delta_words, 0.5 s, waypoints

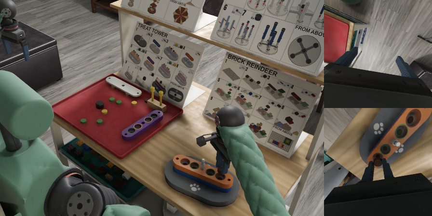R 211 874 815, 0 100 0, -39 0 92, 24. L -639 762 1383, 0 100 0, -86 0 52, 110. Camera 989, 1 61 79, 100 -1 0

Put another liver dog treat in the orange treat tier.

R right 1 down 15 near 1 ccw 1 close 6 L away 1
